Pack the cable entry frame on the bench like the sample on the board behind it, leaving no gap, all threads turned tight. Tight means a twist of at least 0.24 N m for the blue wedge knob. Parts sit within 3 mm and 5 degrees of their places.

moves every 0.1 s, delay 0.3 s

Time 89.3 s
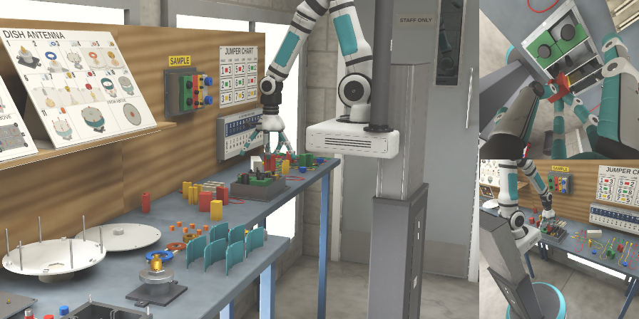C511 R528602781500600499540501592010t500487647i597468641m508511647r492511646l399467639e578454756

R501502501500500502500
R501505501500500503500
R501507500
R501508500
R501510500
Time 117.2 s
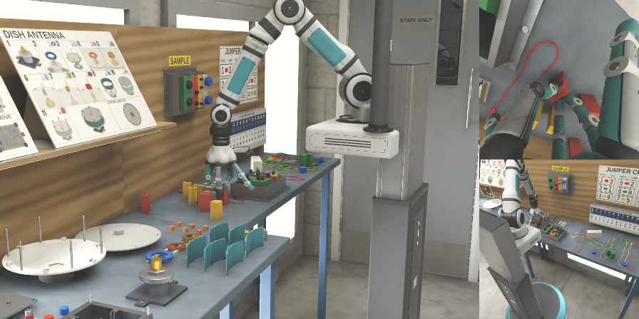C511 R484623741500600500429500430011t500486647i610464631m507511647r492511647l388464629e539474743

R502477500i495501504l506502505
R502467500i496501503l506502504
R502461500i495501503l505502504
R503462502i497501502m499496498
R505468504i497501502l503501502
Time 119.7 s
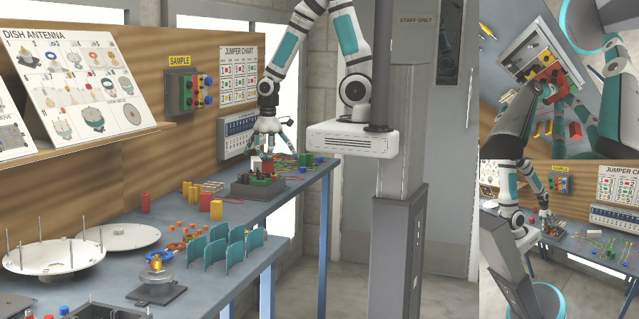C511 R525602774500600500460500409010t500486646i597469641m507510647r492511646l403468641e577454754

R501502501498499501500
R501504501497498501500
R501507501498498500500
R502508500
R502510500
R501510500
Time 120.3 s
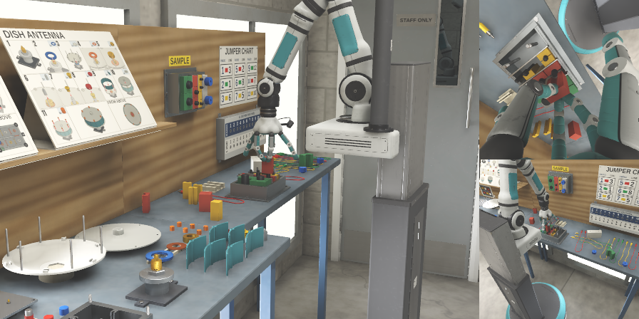C511 R525603774499600498461498408010t500486646i597469641m507510647r492511646l403468641e575454755

R501512501
R501513501
R501513500
R501511500
R502506500
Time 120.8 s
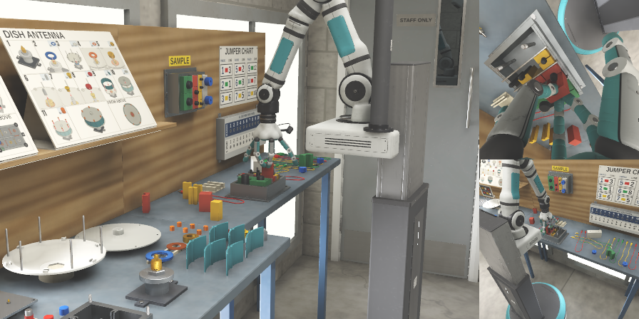C511 R525609774500600497462497408010t500486646i597469641m507510647r492511646l403468641e569457758

R501501501
hold
hold
Rt500503499m500497499
R501500500t500501500m500499500r500499500
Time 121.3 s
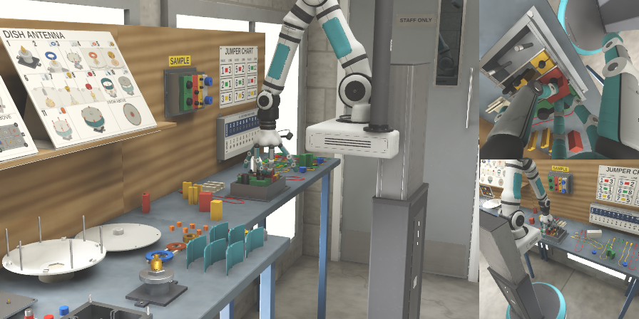C511 R525614774500600497462497408010t500486646i597469641m507510647r492511646l403468641e564459760

Rt500499500m500501500r500501500
Rm500501500r499501500
Rm501501500r499501500
R501498500t500499500r499501500
R500492500t500498500i504499497m503503500r498502500l496499497
R498486499500502500500i510497493m502502499r499502500l491497494
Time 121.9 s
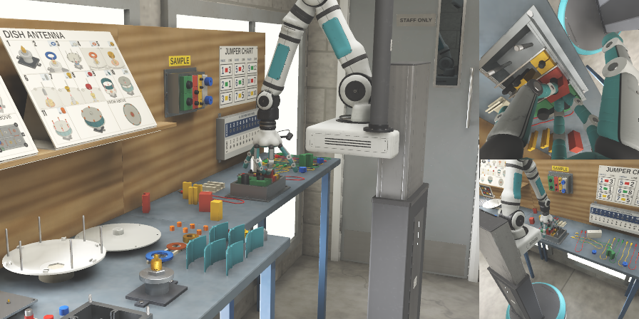C511 R525614774500600497462497408012t500485646i597469641m508511647r492511646l403468641e564459760

R490488494500506500500t500495500i511496492m503505499r497504500l490497493
R480493489500510500500t500493500i509497493m505506500r496506500l491497494
R467498484500516500500t500491501i507497494m506508501r494508501l493498494
R459501480500523500500l494498495
R455502478500529500500t500496500i504499497
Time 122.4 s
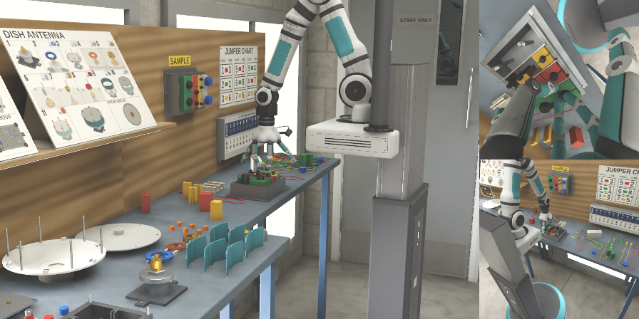C511 R522610773500600497458497409018t500483646i605466636m510514646r490514646l396466636e567458758

R454502477500533499500t500498500r499502500
R454501477500535500500
R455501477500536500500
R456501477500535500500
R455501478500534500500
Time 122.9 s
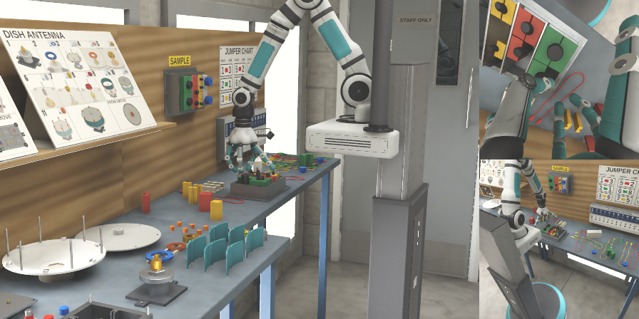C511 R500611762500600499422499438037t500474647i613463629m516521647r484521647l388463629e555463753

R455501478500532501500
R456501478501528501500
R463501481500522501500
R471502485500515501500
R483505492500508501500
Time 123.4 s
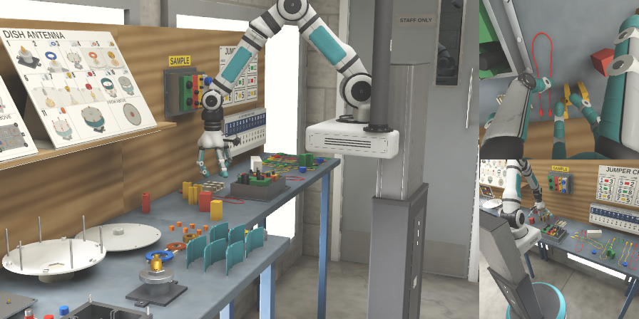C511 R474612749500600500400500498037t500473647i613464629m516522647r484522647l387463629e541472747

R492508496500504500500
R498509499
R500507500
hold
R502500501
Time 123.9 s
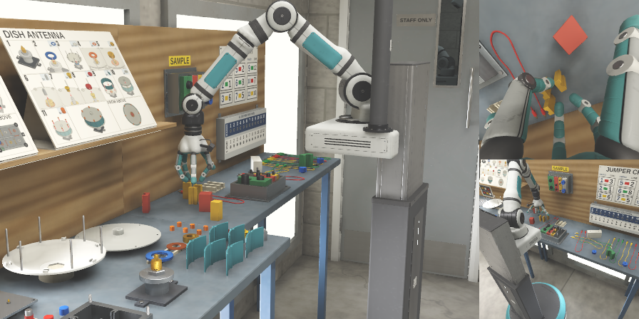C511 R460615742501600501403500523037t500473647i613464629m516522647r484522647l387463629e533480743

hold
hold
R501504500500499501500
R501508501
R502511501500499500500
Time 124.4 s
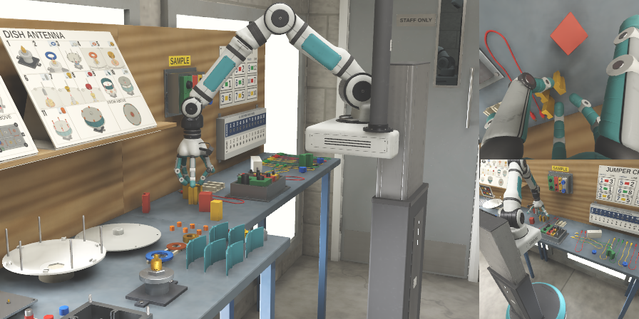C511 R460617742500600501403500523037t500473647i613464629m516522647r484522647l387463629e532482743

R501511501t500502500m498498500r501498500
R501507500t500505500m496495500r503496500
R501503500t500505500
Rt500505500m496495500r503496500
Rt500501500m499498499r500499500
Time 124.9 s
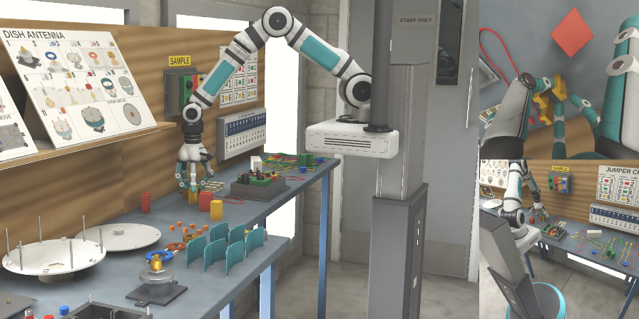C511 R460622742500600501402500522037t500473647i613464629m516521647r485522647l387463629e530484743

Rt500504498i498500501m498497498r502497498l502501502
Ri496501504m498497497l506502505
Rt500506498i494501505m497496498r504496498
R501497501t500505498i494502505l506502505
R502488501i494502505l506502505
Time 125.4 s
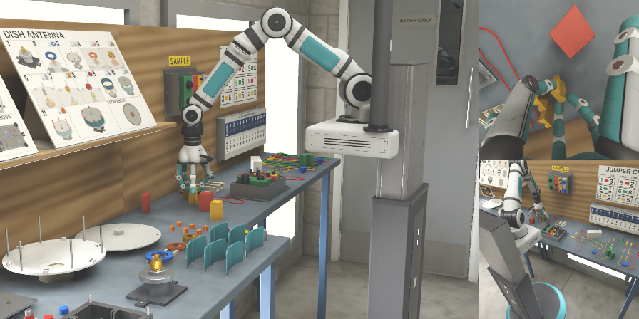C511 R460623742500600501402500522028t500478647i612464630m513517647r486518647l388463629e529485743

R502477500i494502504m496497499l506502505
R502466500i495502504l506502504
R502460500
R503461502i495502503m496499498r504495497l503501502
R506468505i498501501l503501502
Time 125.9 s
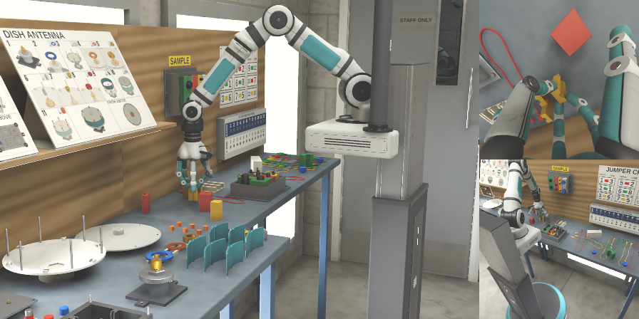C511 R460618742500600501402500522026t500480646i604466636m512515647r487518647l396466637e531482743

R514479512
R522489519500501500500i499500501r505496498
R531495527500503500500
R537498533500504500500
R540499535500504500500
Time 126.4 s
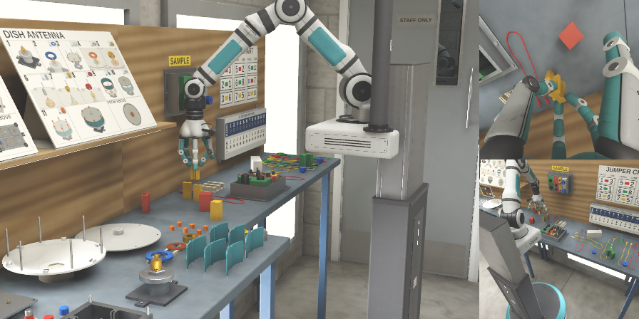C511 R463601744500600501402500522026t500480646i599468640m512516646r486518647l402468640e541472745

R541499535500504500500i500500499m496500499r505495496
R541499535500504500500
R540499536500504500500
R540499536500505499500i500500501r505496497
R541499535500505499500
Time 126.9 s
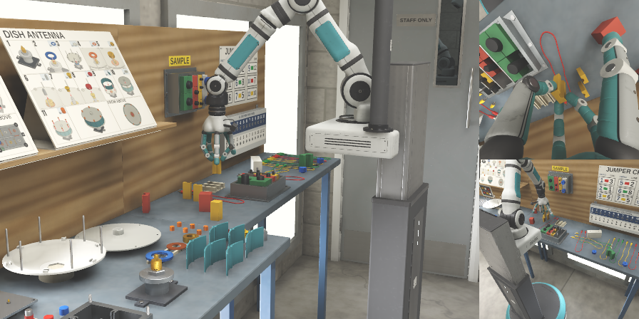C511 R482600761499600500404499528026t500480646i598468641m512516646r486518647l403468641e553464752

R541499535501504500500
R540499535501504500500t500503499i501500499r505496498
R537499533500503499500i504499497
R532500528500502499500
R523501519i501500499r506495497
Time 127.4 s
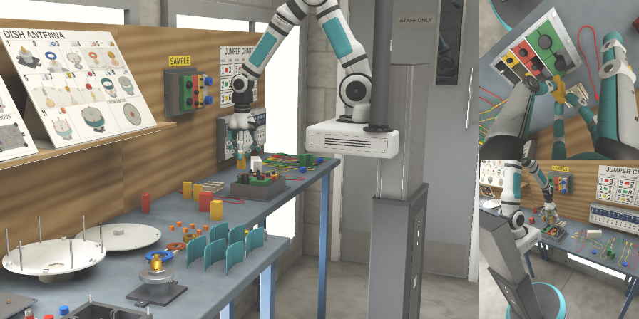C511 R504600781499600500407499536026t500480646i598468641m512516646r486518647l403468641e565458758

R513502511501501500500
R505504504
R502505501i497501501
R501503500
R501501500
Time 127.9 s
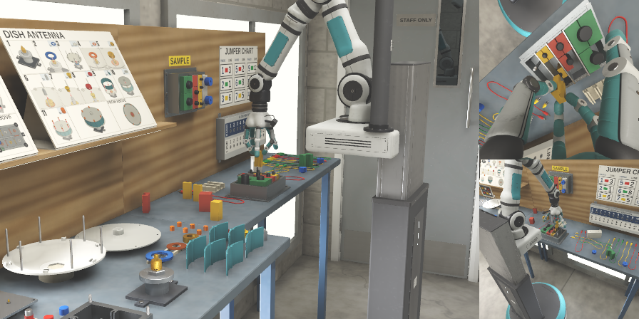C511 R518600794499600500408499540026t500480647i600468639m511516646r486518647l403468641e571457762

R501500500
hold
hold
R501501500501496499500
R501503499502492498500
